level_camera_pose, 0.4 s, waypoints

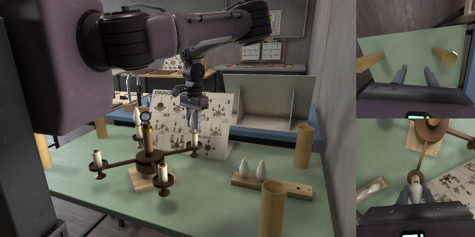R 44 339 879, -2 100 0, -65 -2 76, 33. L -520 290 1143, 0 100 0, 60 0 80, 46. Base. Camera 1308, -2 33 94, 100 5 0
R511585470498600500435498576033 L370572536500600500560500580046 B500500500

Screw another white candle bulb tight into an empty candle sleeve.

R511585470498600500435499576045 L370573536500600500560500580046
